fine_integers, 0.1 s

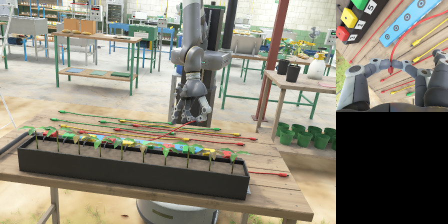R 545 213 130, 21 26 -94, -39 -86 -33, 0, tips 0 -15 158, 30 109 168, 0 8 160, -30 109 168. Base. Camera 1640 534 572, -87 -36 -34, -41 91 9
54530,21291,12982,-27584,6213,-2110,32,0,-1537,15791,3034,10931,16797,0,826,16032,-3034,10928,16800,0,0,0

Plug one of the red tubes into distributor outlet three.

56549,19567,13898,-27566,4903,-3857,0,0,-1209,15586,3034,11254,16704,0,230,15719,-3034,11252,16707,-13,0,1
